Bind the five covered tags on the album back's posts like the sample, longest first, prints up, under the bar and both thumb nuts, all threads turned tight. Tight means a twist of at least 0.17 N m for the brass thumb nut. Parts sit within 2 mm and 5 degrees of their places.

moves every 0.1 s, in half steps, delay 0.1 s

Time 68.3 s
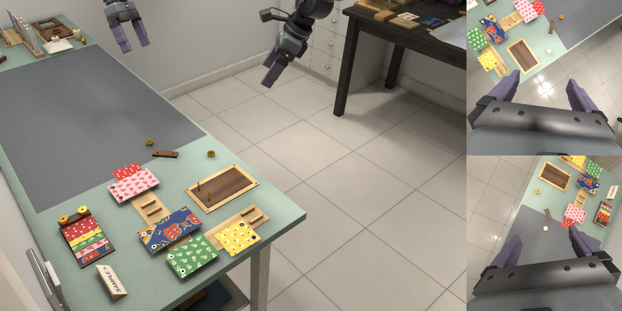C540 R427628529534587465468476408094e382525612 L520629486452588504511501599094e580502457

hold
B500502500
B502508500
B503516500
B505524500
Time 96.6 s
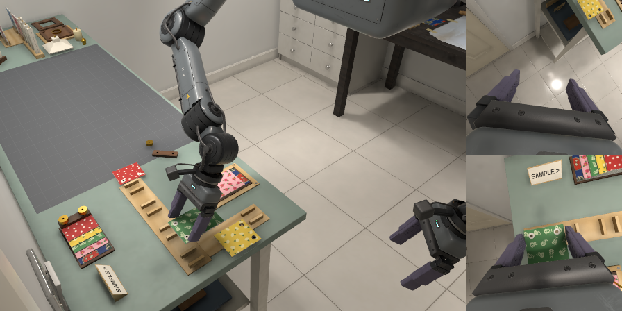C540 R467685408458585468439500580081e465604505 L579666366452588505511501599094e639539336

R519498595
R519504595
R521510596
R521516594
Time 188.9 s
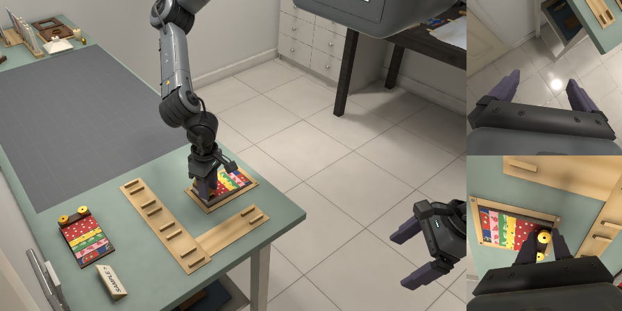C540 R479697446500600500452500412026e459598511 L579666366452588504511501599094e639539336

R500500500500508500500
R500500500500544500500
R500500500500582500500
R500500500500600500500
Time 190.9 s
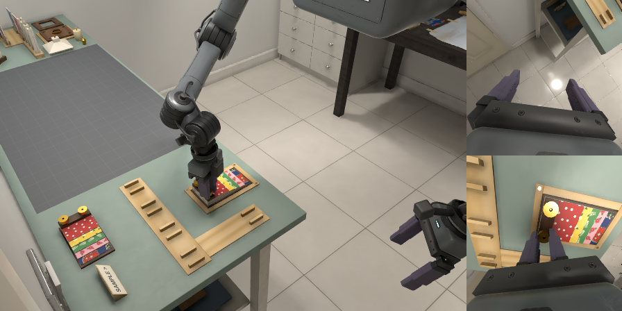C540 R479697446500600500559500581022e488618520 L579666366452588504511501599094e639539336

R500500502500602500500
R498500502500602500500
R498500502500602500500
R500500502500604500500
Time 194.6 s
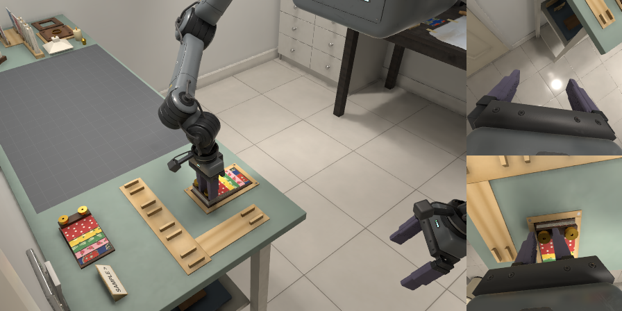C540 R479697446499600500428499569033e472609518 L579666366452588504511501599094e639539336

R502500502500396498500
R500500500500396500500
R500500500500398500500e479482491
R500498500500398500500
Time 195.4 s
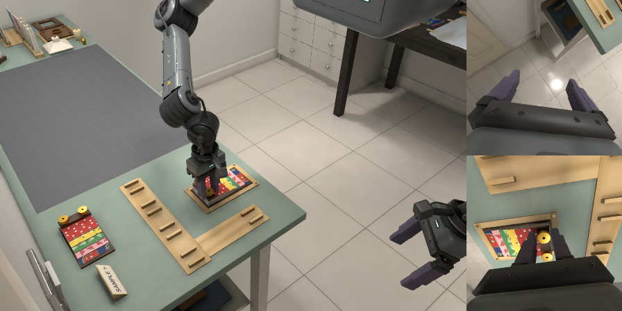C540 R480697446499600500431499428033e460599513 L579666366452588504511501599094e639539336

R500500500500480500500
hold
R500500500500502500480
hold
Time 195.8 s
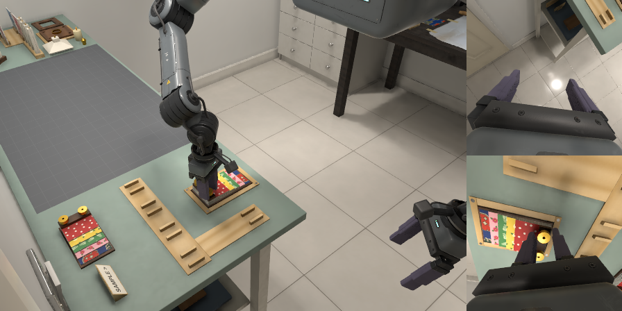C540 R480697446500600500452500412033e458597511 L579666366452588504511501599094e639539336

R500500500500500500500
hold
hold
hold
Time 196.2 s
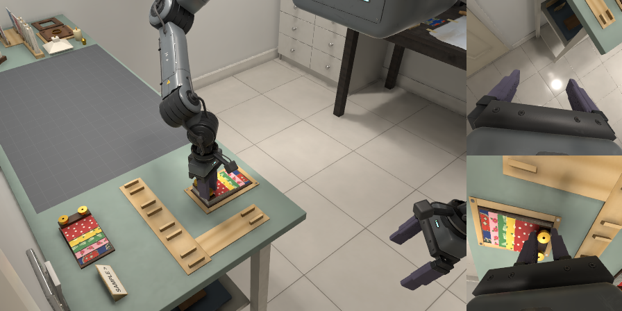C540 R480697446500600500452500412029e458597511 L579666366452588504511501599094e639539336

R500500500500508500500
R500500500500544500500
R500500500500582500500
R500500500500600500500
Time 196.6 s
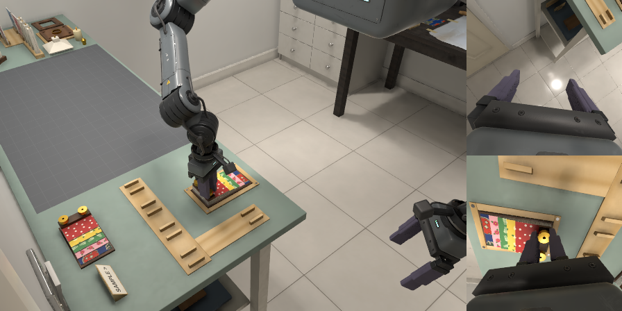C540 R480697446500600500446500416023e459598512 L579666366452588504511501599094e639539336

R500500500500602500500
R500500500500602500500e530526516
R500500500500604500500
R500500500500604500500
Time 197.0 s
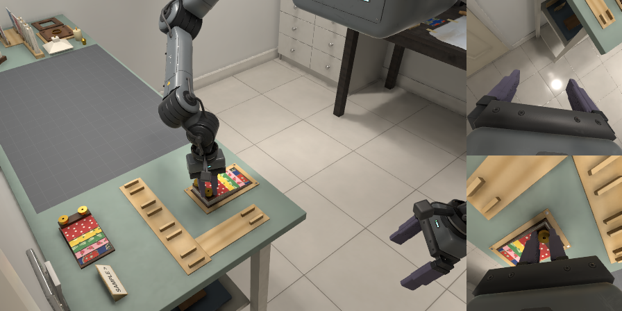C540 R480697446500600500401500484023e464603515 L579666366452588504511501599094e639539336

R500500500500604500500
R500500500500604500500
R500500500500602500500
R500500500500602500500
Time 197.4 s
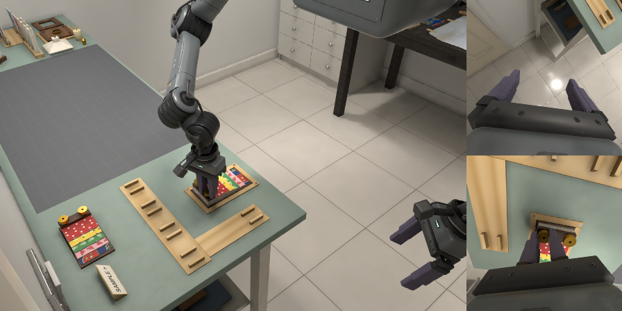C540 R480697446500600500414500551023e471608518 L579666366452588504511501599094e639539336

R500500500500604500500
R500500500500604500500e541526508
R500500500500602500500
R500500500500602500500
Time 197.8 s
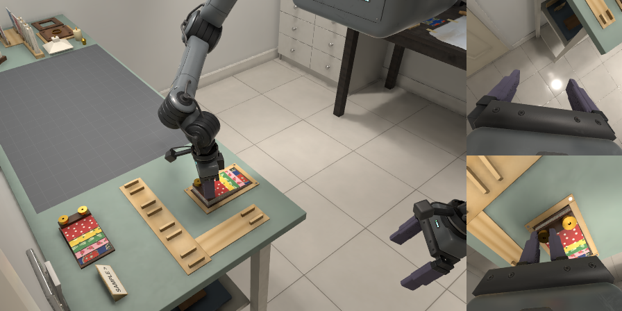C540 R480697446500600500485500599023e478613519 L579666366452588504511501599094e639539336

R500500500500604500500
R500500500500604500500
R500500500500602500500
R500500500500602500500e559526496
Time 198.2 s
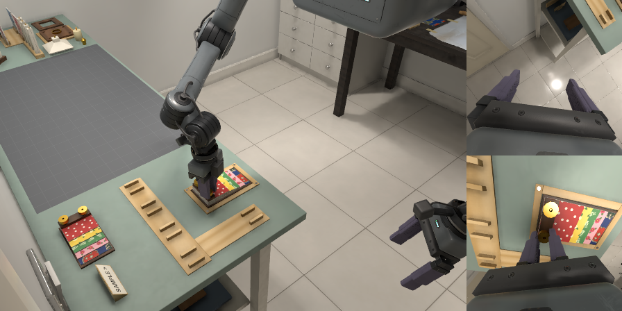C540 R480697446500600500559500581023e487618520 L579666366452588504511501599094e639539336

R500500500500604500500
R500500500500604500500
R500500500500602500500
R500500500500602500500
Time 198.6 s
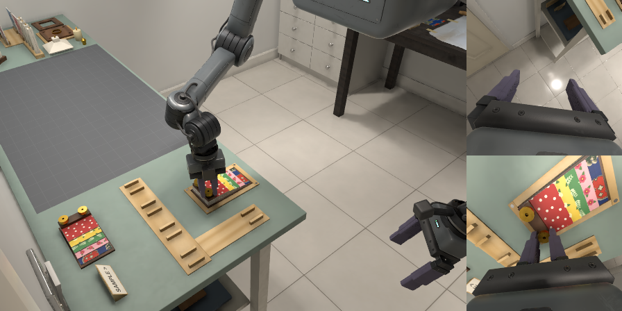C540 R480697446500600500597500525023e501623519 L579666366452588504511501599094e639539336

R500500500500602500500
R500500500500602500500
R500500500500602500500
R502500500500602500500
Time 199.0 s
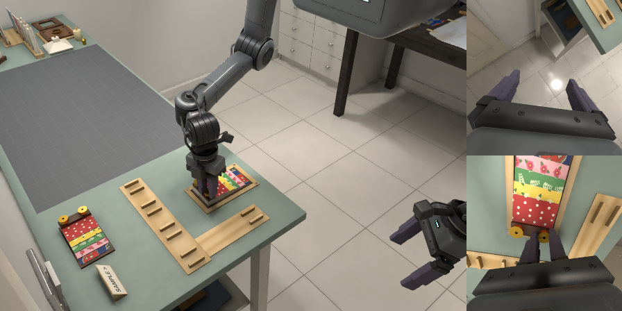C540 R479697446500600500581500441023e515626518 L579666366452588504511501599094e639539336

R502500500500596500510
R500500500500560500500
hold
hold
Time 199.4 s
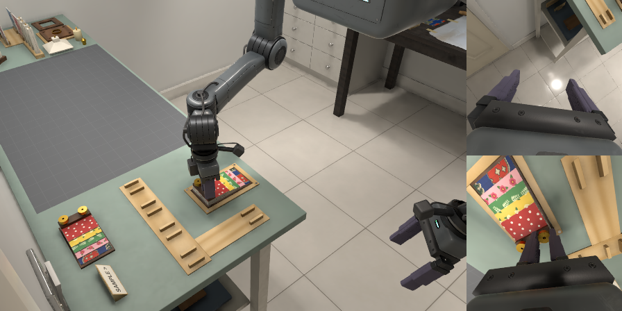C540 R479697446500600500531500405023e523626519 L579666366452588504511501599094e639539336

R502500500
hold
hold
hold
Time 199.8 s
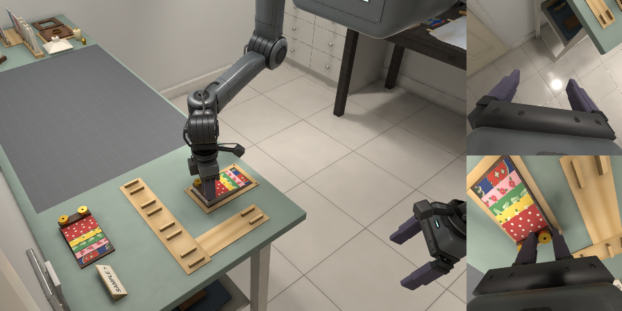C540 R480697446500600500528500404033e523626519 L579666366452588504511501599094e639539336

hold
R500500500500456500500
R500500500500414500500
R496500499500398500500e454498494
R498500500500396500500
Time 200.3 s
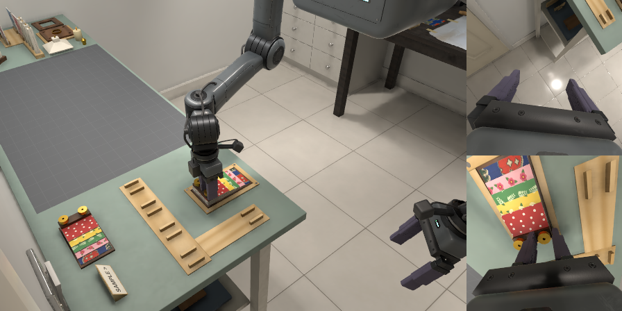C540 R480697446500600500549500413033e520626519 L579666366452588504511501599094e639539336

R500500500500398500500
R500500500500398500500
R500500500502398498500
R498500500502398498500
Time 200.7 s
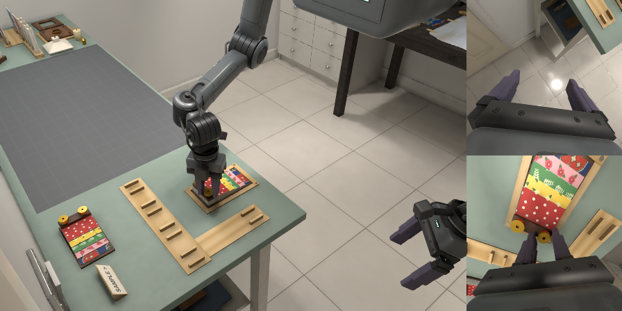C540 R480697446500600499598500483033e507624519 L579666366452588504511501599094e639539336

R500500500500398500500
R500500502500398500500
R500500502500398498500
R500500498500398498500
